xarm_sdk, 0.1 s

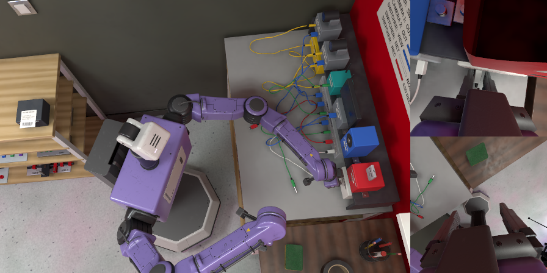R 492 -114 307, 0 0 -100, -1 -100 0, 94. L 736 213 35, 46 18 -87, 37 -93 0, 25. Base. Camera 423 -270 1528, -17 32 -93, 95 30 -7
right.set_servo_cartesian([491.7, -114.0, 307.3, 180.0, -0.1, -0.5])
right.set_gripper_position(850)
left.set_servo_cartesian([736.5, 213.1, 35.1, 179.8, -29.6, 22.0])
left.set_gripper_position(224)
base.move(0.0, 0.0, 0.0)

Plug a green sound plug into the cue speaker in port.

right.set_servo_cartesian([491.0, -114.0, 307.8, 179.9, -0.1, -0.5])
left.set_servo_cartesian([735.4, 212.8, 36.1, 179.7, -29.7, 22.0])
